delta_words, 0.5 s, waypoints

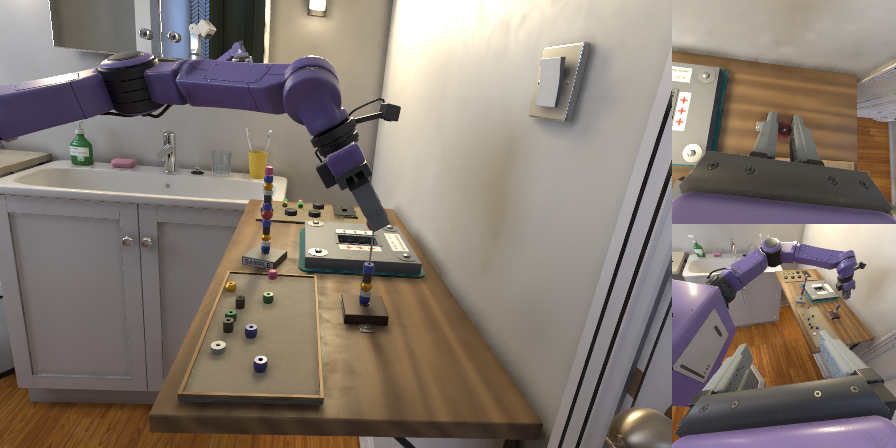R -408 -61 212, 23 50 83, 96 -25 -11, 94. L 81 187 625, 54 84 0, 0 0 -100, 21. Camera 1216, 3 31 95, 100 -9 0

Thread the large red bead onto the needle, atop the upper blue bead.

R right 0 L down 57 tipaway 0 open 12
